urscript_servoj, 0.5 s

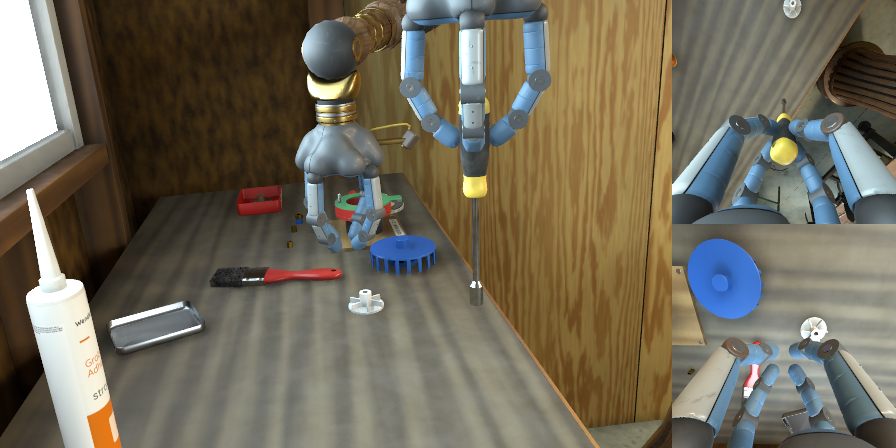R joints 29 67 -93 88 66 -86 21, 707 -64 1039, 1 -1 -100, 77 64 0, 27, tips 0 -24 179, 24 0 179, 0 23 179, -23 0 179. L joints 55 100 -98 116 95 -78 127, 617 251 1249, 0 0 -100, -38 -92 0, 26, tips 0 23 177, 22 0 178, 1 -23 178, -21 0 178. Torso joints 565. Base. Camera 863 868 1383, -14 -94 -32, -98 18 -9
servoj([0.4990, 1.1718, -1.6202, 1.5289, 1.1570, -1.5068, 0.3581]) # right
rq_move(219) # right
set_thumb([0.000, -0.024, 0.179]) # right
set_index([0.024, 0.000, 0.179]) # right
set_middle([0.000, 0.023, 0.179]) # right
set_ring([-0.023, 0.000, 0.179]) # right
servoj([0.9563, 1.7494, -1.7168, 2.0191, 1.6644, -1.3581, 2.2172]) # left
rq_move(221) # left
set_thumb([0.000, 0.023, 0.177]) # left
set_index([0.022, 0.000, 0.178]) # left
set_middle([0.001, -0.023, 0.178]) # left
set_ring([-0.021, 0.000, 0.178]) # left
set_torso([0.565])
set_base([0.000, 0.000, 0.0000])

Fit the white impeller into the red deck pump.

servoj([0.3802, 1.1562, -1.6080, 1.4785, 1.1529, -1.4961, 0.4262]) # right
set_middle([0.000, 0.024, 0.179]) # right
set_ring([-0.024, 0.000, 0.179]) # right
servoj([0.9552, 1.7502, -1.7156, 2.0199, 1.6653, -1.3586, 2.2191]) # left
rq_move(240) # left
set_thumb([0.002, 0.007, 0.168]) # left
set_index([0.005, -0.002, 0.169]) # left
set_middle([0.001, 0.001, 0.163]) # left
set_ring([-0.007, 0.001, 0.170]) # left
set_base([0.000, 0.000, 0.0003])
